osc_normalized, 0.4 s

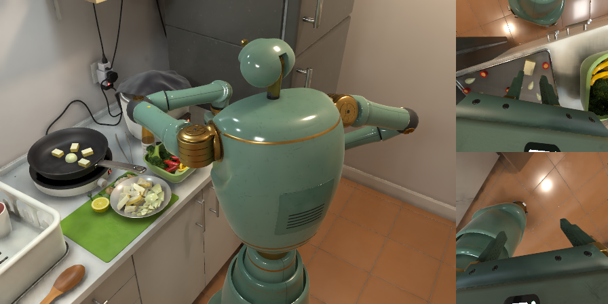R 182 -321 711, 0 0 -100, 0 -100 0, 110. L 380 39 929, -1 1 -100, -3 100 1, 33. Base. Camera -798 551 1869, 71 -33 -61, -41 -91 1

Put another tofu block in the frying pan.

[0.000, 0.000, 0.000, 0.000, 0.000, 0.000, -1.00, -0.006, -0.027, -0.065, -0.005, -0.008, -0.013, 0.40, 0.000, 0.000, 0.000]
